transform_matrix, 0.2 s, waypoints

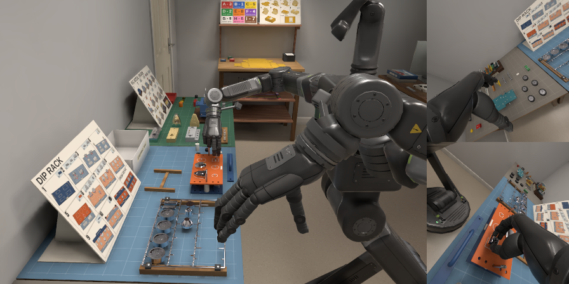R 392 -346 89, 0 0 -100, 0 100 0, 16, tips 16 32 125, 23 63 125, 6 62 125, -10 43 56, -22 42 51. L 304 472 371, 0 0 -100, -100 0 0, 96, tips 15 12 123, 21 -106 124, 4 -106 125, -13 -107 122, -28 -104 102. Base. Camera 365 869 687, 3 -91 -42, -100 -3 0
right matrix: -1.000 0.000 0.000 0.392 0.000 1.000 0.002 -0.346 0.000 0.002 -1.000 0.089; gripper: 0.016; thumb: 0.016 0.032 0.125; index: 0.023 0.063 0.125; middle: 0.006 0.062 0.125; ring: -0.010 0.043 0.056; little: -0.022 0.042 0.051
left matrix: 0.001 -1.000 0.004 0.304 -1.000 -0.001 -0.001 0.472 0.001 -0.004 -1.000 0.371; gripper: 0.096; thumb: 0.015 0.012 0.123; index: 0.021 -0.106 0.124; middle: 0.004 -0.106 0.125; ring: -0.013 -0.107 0.122; little: -0.028 -0.104 0.102
base: 0.000 0.000 0.000

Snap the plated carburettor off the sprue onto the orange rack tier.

right matrix: -1.000 0.000 0.000 0.393 0.000 1.000 -0.004 -0.347 0.000 -0.004 -1.000 0.082; gripper: 0.000; thumb: 0.016 0.043 0.122; index: 0.023 0.057 0.124; middle: 0.006 0.057 0.123
left matrix: 0.001 -1.000 0.004 0.304 -1.000 -0.001 -0.002 0.472 0.002 -0.004 -1.000 0.371
